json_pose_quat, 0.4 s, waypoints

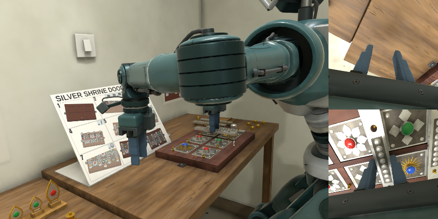R 341 -54 65, 0 0 -100, 0 -100 0, 27. L 330 410 113, 0 0 -100, 34 -94 0, 40. Base. Camera -88 834 359, 60 -77 -21, -80 -60 -5
{"right": {"position": [0.341, -0.054, 0.065], "rotation": [0.002, 1.000, 0.001, 0.000], "gripper": 0.027}, "left": {"position": [0.330, 0.410, 0.113], "rotation": [0.001, 0.985, 0.175, 0.000], "gripper": 0.040}, "base": [0.000, 0.000, 0.000]}

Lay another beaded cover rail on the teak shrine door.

{"right": {"position": [0.343, -0.055, 0.058], "rotation": [0.001, 1.000, 0.002, 0.000], "gripper": 0.000}}
